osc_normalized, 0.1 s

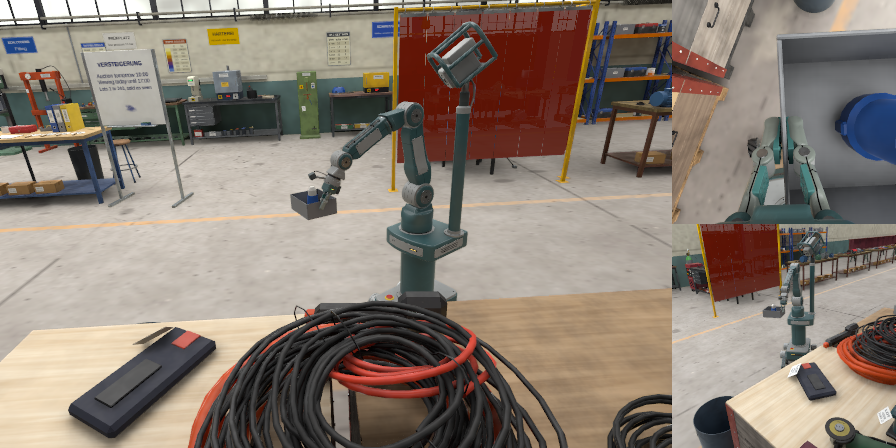R 509 -76 1052, 49 -7 -87, -15 -99 0, 3. Base. Camera 1337 1162 1609, -54 -74 -39, -80 60 -4

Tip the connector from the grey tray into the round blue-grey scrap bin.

[0.000, 0.007, 0.001, 0.000, 0.000, 0.000, 1.00, 0.025, 0.009, -0.005]
